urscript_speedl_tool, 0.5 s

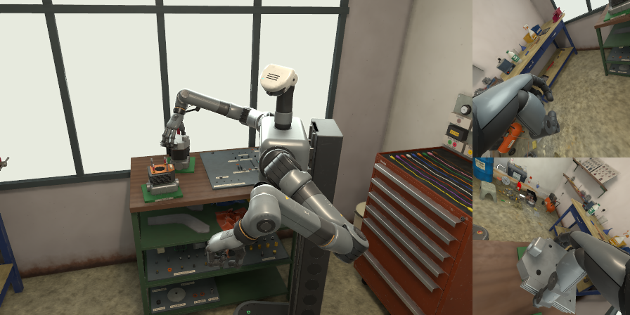R -291 711 1693, 1 100 1, -42 1 -91, 96, tips 17 -13 121, 30 112 119, 6 112 122, -19 112 119. L -21 672 740, 0 100 0, 97 0 -25, 10, tips 18 -28 107, 26 -65 109, 6 -44 75, -13 -40 67. Camera 957, 1 43 90, 100 -2 0

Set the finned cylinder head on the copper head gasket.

speedl(in_tool([-0.034, 0.169, 0.013, 0.00, 0.01, -1.17]), a=5) # right
rq_move(4) # right
set_thumb([0.000, -0.002, 0.000]) # right
set_index([0.000, 0.000, 0.000]) # right
set_middle([0.000, 0.000, 0.000]) # right
set_ring([0.000, 0.000, 0.000]) # right
speedl(in_tool([0.000, 0.000, 0.000, 0.00, 0.00, 0.00]), a=5) # left
rq_move(228) # left
set_thumb([0.000, 0.000, 0.000]) # left
set_index([0.000, 0.000, 0.000]) # left
set_middle([0.000, 0.000, 0.000]) # left
set_ring([0.000, 0.000, 0.000]) # left
